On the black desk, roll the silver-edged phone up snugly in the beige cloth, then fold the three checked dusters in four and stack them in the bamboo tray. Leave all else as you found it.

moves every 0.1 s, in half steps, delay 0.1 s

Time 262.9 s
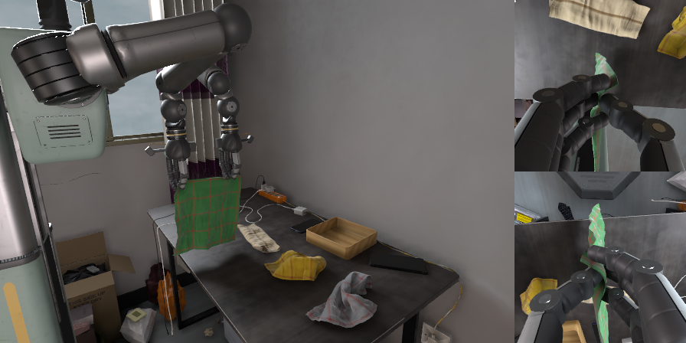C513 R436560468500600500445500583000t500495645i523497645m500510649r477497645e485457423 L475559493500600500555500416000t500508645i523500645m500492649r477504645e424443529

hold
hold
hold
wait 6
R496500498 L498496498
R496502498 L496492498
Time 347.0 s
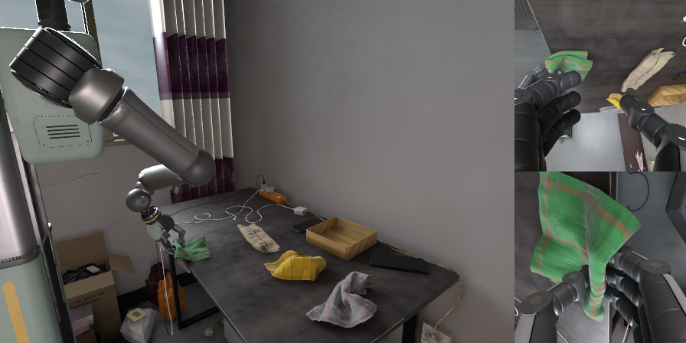C513 R423623482538588528429547447002t500486646i523504647m500506648r477501647e457538430 L417582539543578455583486555040t500530645i523472647m500472647r477472647e321485568

Rt500503499i500498499m500496499r500499499
Rt500507497i500497498m500494497r500497498
Rt500510496i500496498m500492496r500496498
Rt500511495r500496498
hold
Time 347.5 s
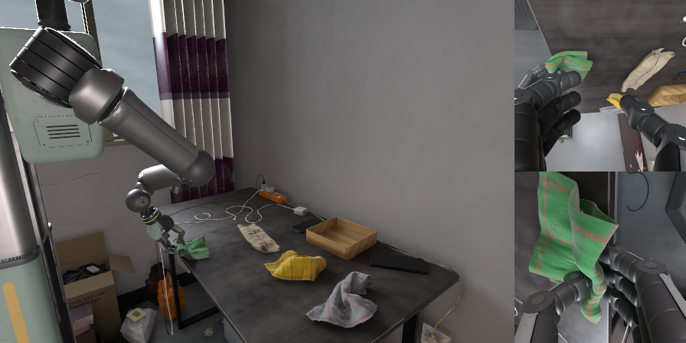C513 R423624482538588528429547447001t500488646i523500646m500507648r477499646e457538430 L417582539543578455583486555040t500530645i523472647m500472647r477472647e321485568

Rt500510496i500497499
hold
hold
hold
R500494496
R500490498500500502500
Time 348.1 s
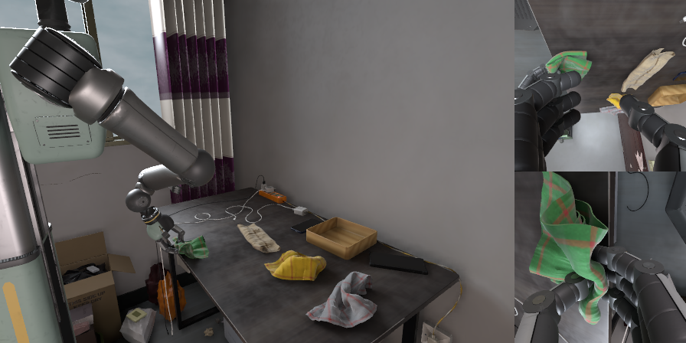C513 R423623482538588528429547447001t500489645i523498645m500507649r477498646e457538430 L417582539543578455583486555040t500530645i523472647m500472647r477472647e321485568

R502486500e510474521
R504484498500500502500e512456538
R506480501498500502500e512454536
R508476501498502504500e513458528
R510470501498502504500e516460520
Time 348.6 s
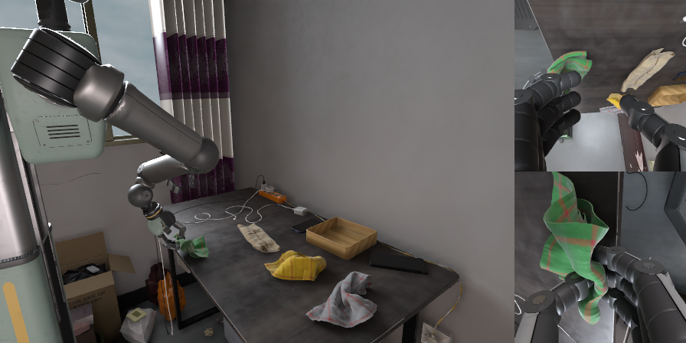C513 R424619483536589527428545447001t500489645i523498645m500507649r477498645e461529437 L417582539543578455583486555040t500530645i523472647m500472647r477472647e321485568

R512468499498500504500e518460516
R514464502498500504500e521458514
R516464504496500504500e520452516
R518464504496498504500e520444516
R516466504498498504500e521442514
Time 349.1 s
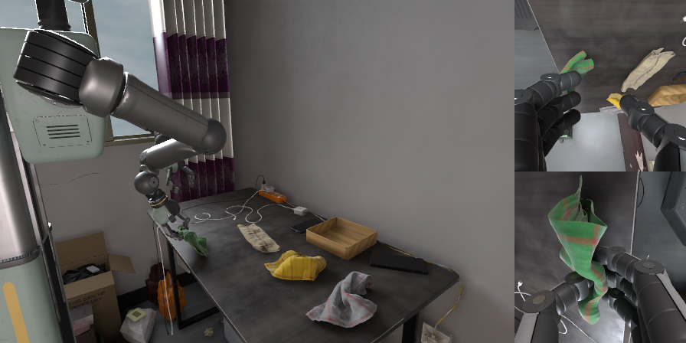C513 R428610484533591524426541446001t500489645i523498645m500507649r477498645e466516441 L417582539543578455583486555040t500530645i523472647m500472647r477472647e321485568

R518464504498500504500e519442514
R518464502498500504500e519438512
R518466502498498504500e517440508
R522468504498498504500e515438506
R524470505498500504500e516442502
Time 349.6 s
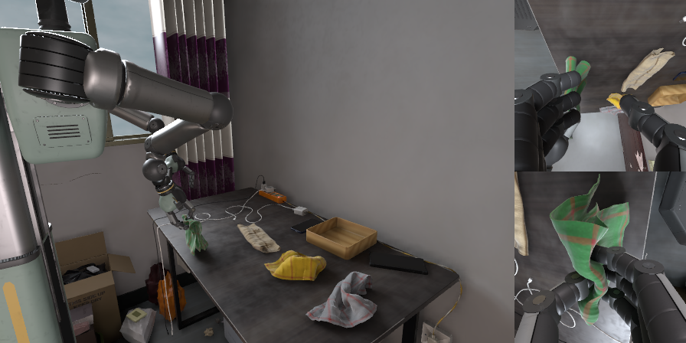C513 R434600486529593522426537444001t500489645i523498645m500507649r477498645e471499444 L417582539543578455583486555040t500530645i523472647m500472647r477472647e321485568

R526470505496500504500e519458492
R528472505e520472486
R528474503500500502500e522474482
R530476503500500502500
R532478504498500502500
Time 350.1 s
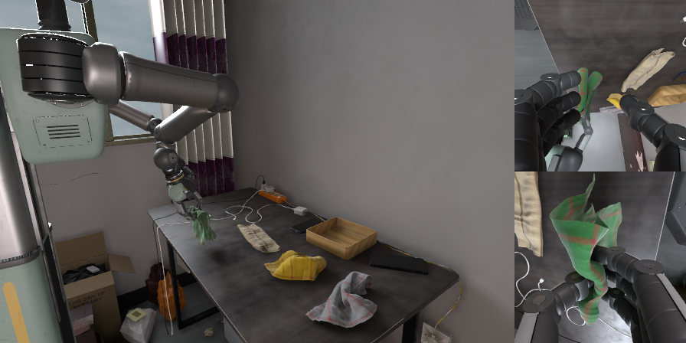C513 R441593488527594521425534443001t500489645i523498645m500507649r477498645e476490440 L417582539543578455583486555040t500530645i523472647m500472647r477472647e321485568

R534480504
R534482504500500502500
R532484504
R532486504
R528488501
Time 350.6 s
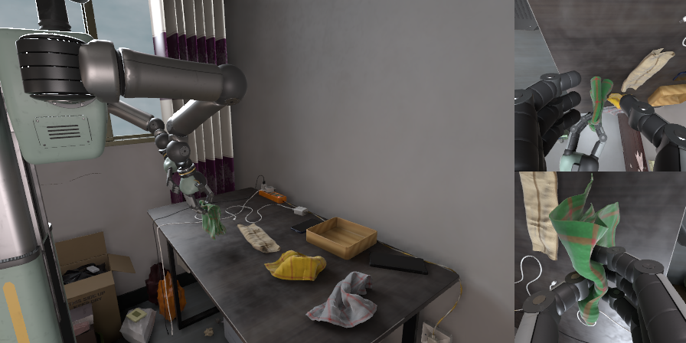C513 R450589489525595520424532443001t500489645i523498645m500507649r477498645e481486434 L417582539543578455583486555040t500530645i523472647m500472647r477472647e321485567

R524490501498500502500
R520492500
R518494500
R512496499
R508498499
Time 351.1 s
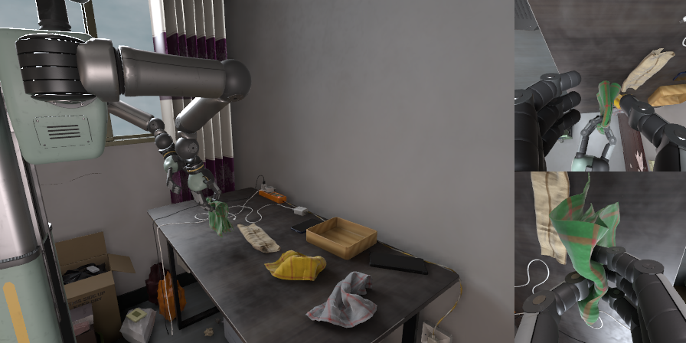C513 R456587490524595519424531443001t500489645i523498645m500507649r477498645e484485431 L417582539543578455583486555040t500530645i523472647m500472647r477472647e321485567

R504498498
hold
hold
hold
hold
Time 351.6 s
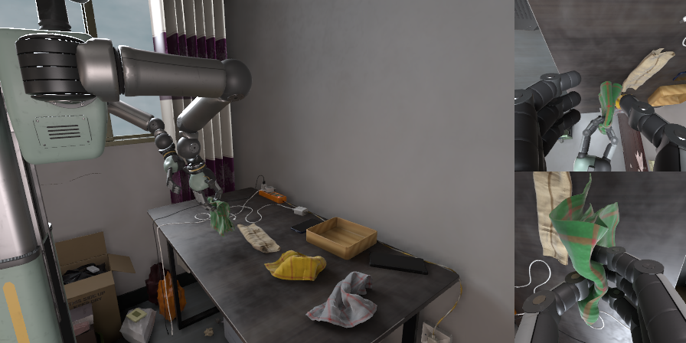C513 R457587490524595519424531443001t500489645i523498645m500507649r477498645e484485431 L417582539543578455583486555040t500530645i523472647m500472647r477472647e321485567

hold
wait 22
B506500500
B518500500
B531500500
Rm500490496 B539500500
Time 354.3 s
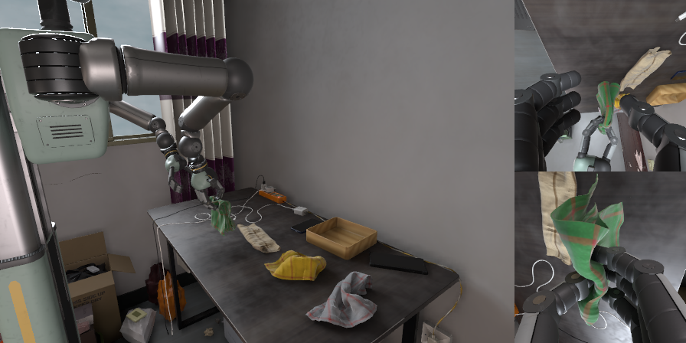C513 R462587493525595519424531443001t500489645i523498645m500507649r477498645e490485434 L422582541544578455582485555040t500530645i523472647m500472647r477472647e328485571

B542500499
B539500499
B527500500
B513500500
hold
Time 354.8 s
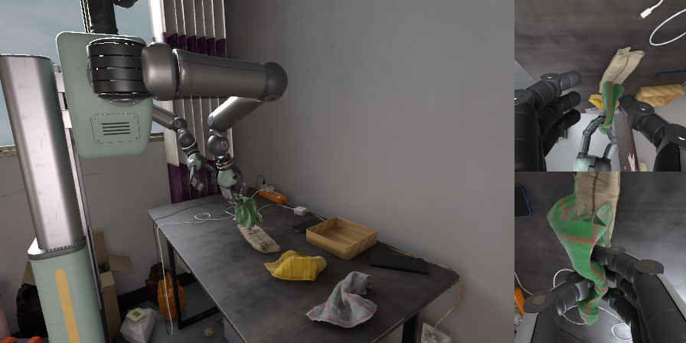C513 R479588502524595518424530443001t500489645i523498645m500507649r477498645e505485442 L440583550543578455583487555040t500530645i523472647m500472647r477472647e342485578

hold
hold
hold
hold
hold
